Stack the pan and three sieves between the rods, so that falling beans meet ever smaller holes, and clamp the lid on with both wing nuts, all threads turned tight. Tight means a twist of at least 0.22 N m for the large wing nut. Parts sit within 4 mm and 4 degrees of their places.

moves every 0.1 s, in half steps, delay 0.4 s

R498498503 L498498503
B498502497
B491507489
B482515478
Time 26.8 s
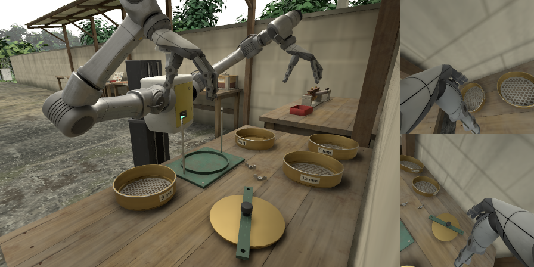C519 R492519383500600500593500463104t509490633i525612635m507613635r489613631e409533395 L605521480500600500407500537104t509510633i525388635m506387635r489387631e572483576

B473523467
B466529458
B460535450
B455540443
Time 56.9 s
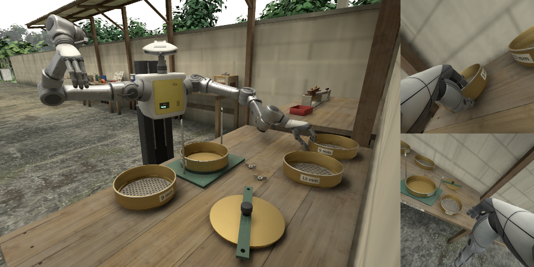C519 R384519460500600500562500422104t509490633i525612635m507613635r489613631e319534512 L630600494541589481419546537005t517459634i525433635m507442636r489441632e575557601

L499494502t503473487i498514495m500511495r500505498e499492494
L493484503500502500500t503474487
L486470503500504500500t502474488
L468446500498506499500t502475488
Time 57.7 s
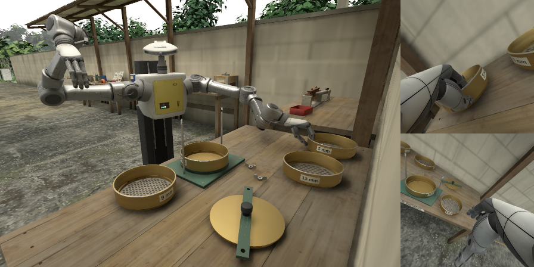C519 R384519460500600500562500422104t509490633i525612635m507613635r489613631e319534512 L627595493540589480420545540000t518456633i525437634m508443635r489441631e577553603

L404440496500522500500t502475488e506468509
L405438494498522499500t502474488
L402440495498522499500t502475488
L402438495499522497500t502475488
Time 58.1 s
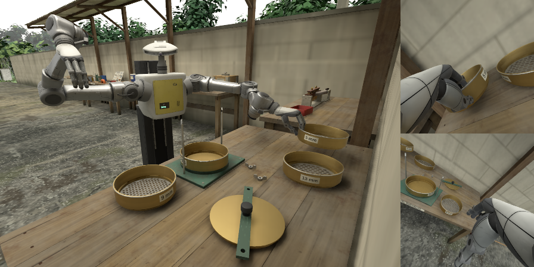C519 R384519460500600500562500422104t509490633i525612635m507613635r489613631e319534512 L609580492537589475426545550000t518456633i524437634m507443636r488441632e579546607

L404438496499522497500t502475488r500506498e498468492
L404438496498522499500t502475488e497462491
L402438495498522499500t502475488
L402438495498524499500t502475488r501506497
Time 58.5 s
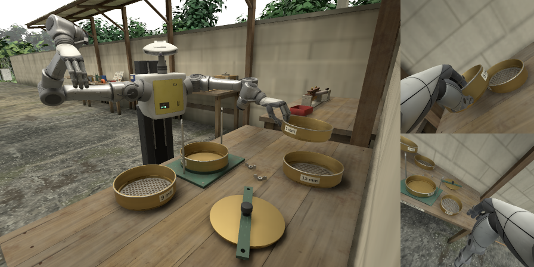C519 R384519460500600500562500422104t509490633i525612635m507613635r489613631e319534512 L589569490533589469435545561000t518456633i524437634m507443636r488441632e580539608

L402438495498524499500t502475488
L404438496498522499500t501475488
L404440496498522499500t501475488e486466474
L403440498498522499500t501475489e483460472
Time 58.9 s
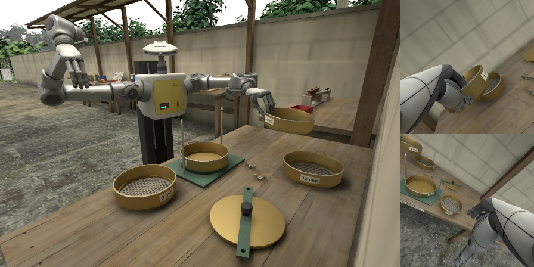C519 R384519460500600500562500422104t509490633i525612635m507613635r489613631e319534512 L568557488527589464446545571000t518456633i524437634m507444636r488441632e579532606

L403444498498522499500t501475489e483466472
L400452495498524499500t501475488e481474468
L397462496498524499500t501475488e477478463
L395472495497524498500t501475488r500505498e475486459
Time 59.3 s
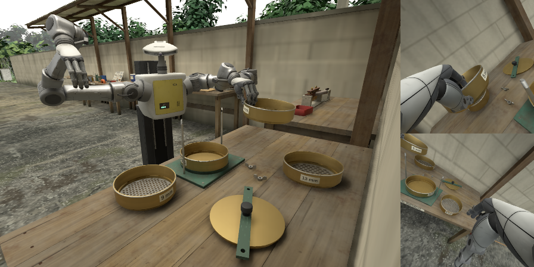C519 R384519460500600500562500421104t509490633i525612635m507613635r489613631e319533512 L547545487521590461458544579000t518456633i524437634m507444636r489441632e576525601

L392484495497524498500t501475489m499511494e474496456
L392492495497526501500t501475489e471502454
L397494496497524501500t501475489e471500457
L411494496497520501500t501475489r500506497e472496462
